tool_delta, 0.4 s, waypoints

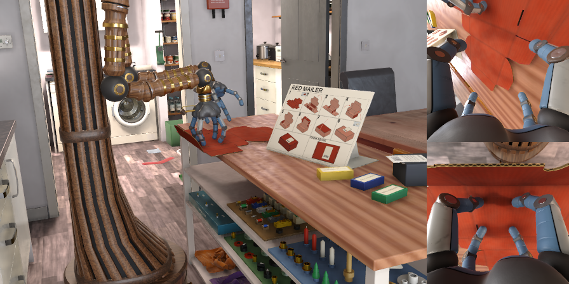R -43 491 2036, 5 100 2, 43 -4 90, 90, tips 0 -55 178, 55 0 178, -1 55 179, -54 -1 179. L 35 415 2296, 34 74 -58, -90 43 1, 174, tips 0 97 179, 97 0 179, 0 -97 179, -97 0 179. Base. Camera 512, -1 24 97, 100 5 0

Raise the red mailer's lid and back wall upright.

R502498504489488500481t500508498i487500497m501486496r514501496 L480469494502530487501t500500500i500500500m500500500r500500500 B500500500
